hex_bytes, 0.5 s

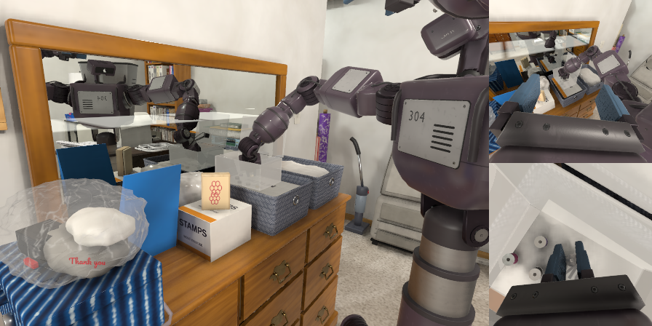R 38 354 1280, 10 79 61, 99 -13 2, 19. L 252 -192 635, -29 12 95, 95 11 28, 94. Camera 518, 0 24 97, 100 -2 0

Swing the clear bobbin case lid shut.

7F37FF801800800800AB5800800800800800800000
